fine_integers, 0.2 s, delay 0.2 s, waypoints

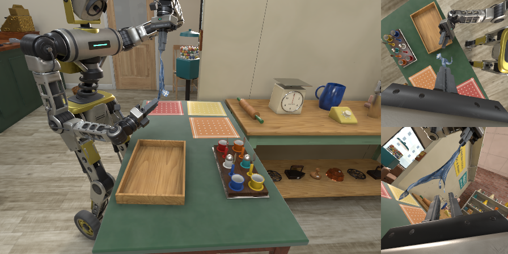R 405 -12 212, 24 89 40, 44 -46 77, 22. L 376 93 427, 7 -30 -95, -98 18 -13, 2. Base. Camera 909 -700 543, -38 80 -46, 89 45 4
40550,-1176,21223,-6433,-14563,-24016,2169,37639,9333,42691,18842,-23043,4241,171,0,0,0

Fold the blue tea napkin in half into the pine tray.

41498,2849,22877,-6300,-14578,-24115,1869,37650,9332,42635,18924,-22919,4289,0,18,11,3
